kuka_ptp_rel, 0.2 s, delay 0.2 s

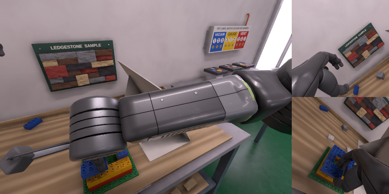R joints 126 4 -90 108 79 -76 82, 388 139 110, 0 -1 -100, 88 47 0, 27, tips 14 24 124, 24 65 125, 7 65 125, -10 42 56, -22 42 50. L joints 143 69 -77 117 65 -99 55, 450 369 359, 49 18 -85, -80 -30 -52, 50, tips 15 -15 124, 24 -79 125, 6 -80 125, -10 -40 66, -22 -39 60. Torso joints 177. Base. Camera 176 8 425, 88 4 -48, 4 -100 0

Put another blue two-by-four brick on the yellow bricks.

R: PTP_REL {A1 0.01, A2 -0.08, A3 0.00, A4 0.00, A5 0.00, A6 -0.03, A7 0.07}
R: GRIP(12.3)
L: PTP_REL {A1 -0.02, A2 0.08, A3 0.00, A4 -0.01, A5 0.00, A6 0.06, A7 -0.05}
L: GRIP(49.9)
